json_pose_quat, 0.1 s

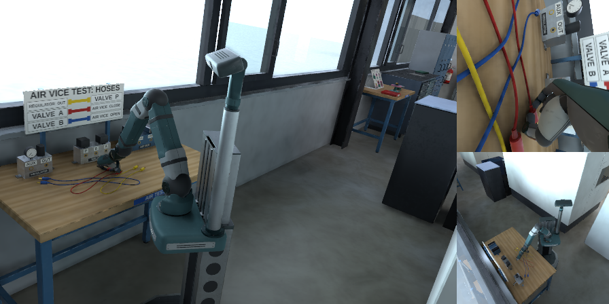R 317 -483 0, -22 -51 -83, 91 -40 0, 3, tips 18 33 106, 18 59 107, 6 44 67. Base. Camera 319 1305 861, -30 -88 -36, -95 27 15
{"arm": {"position": [0.317, -0.483, 0.000], "rotation": [0.161, 0.801, 0.521, -0.245], "gripper": 0.003, "thumb": [0.018, 0.033, 0.106], "index": [0.018, 0.059, 0.107], "middle": [0.006, 0.044, 0.067]}, "base": [0.000, 0.000, 0.000]}

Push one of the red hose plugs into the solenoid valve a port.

{"arm": {"position": [0.317, -0.483, 0.003], "gripper": 0.001, "thumb": [0.018, 0.035, 0.105], "index": [0.018, 0.056, 0.106], "middle": [0.006, 0.044, 0.064]}}
